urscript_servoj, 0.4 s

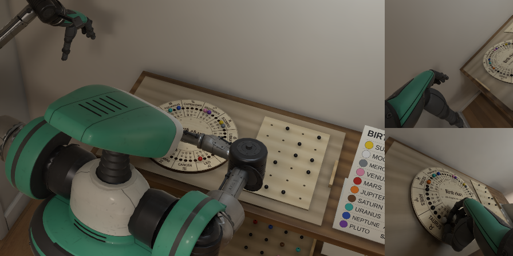R joints 94 0 -96 98 50 -103 117, 437 115 19, 0 0 -100, 93 -35 0, 4, tips 18 32 107, 19 58 109, 7 43 66, -9 41 60, -21 40 54. L joints 100 93 -53 116 91 -88 23, 431 397 286, 0 1 -100, -100 0 0, 96, tips 15 12 123, 21 -106 124, 4 -106 125, -13 -107 122, -28 -104 102. Torso joints 189. Base. Camera -614 -561 1414, 61 33 -72, 53 -85 5
servoj([1.6408, -0.0057, -1.6680, 1.7053, 0.8647, -1.8041, 2.0399]) # right
rq_move(245) # right
set_thumb([0.018, 0.032, 0.107]) # right
set_index([0.019, 0.058, 0.109]) # right
set_middle([0.007, 0.043, 0.066]) # right
set_ring([-0.009, 0.041, 0.060]) # right
set_little([-0.021, 0.040, 0.054]) # right
servoj([1.7519, 1.6293, -0.9261, 2.0255, 1.5932, -1.5444, 0.4028]) # left
rq_move(0) # left
set_thumb([0.015, 0.012, 0.123]) # left
set_index([0.021, -0.106, 0.124]) # left
set_middle([0.004, -0.106, 0.125]) # left
set_ring([-0.013, -0.107, 0.122]) # left
set_little([-0.028, -0.104, 0.102]) # left
set_torso([0.189])
set_base([0.000, 0.000, 0.0000])

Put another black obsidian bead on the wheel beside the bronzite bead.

rq_move(225) # right
set_thumb([0.018, 0.027, 0.106]) # right
set_index([0.018, 0.066, 0.108]) # right
set_middle([0.006, 0.044, 0.074]) # right
set_ring([-0.010, 0.041, 0.064]) # right
set_little([-0.021, 0.040, 0.056]) # right
set_base([0.000, 0.000, -0.0002])
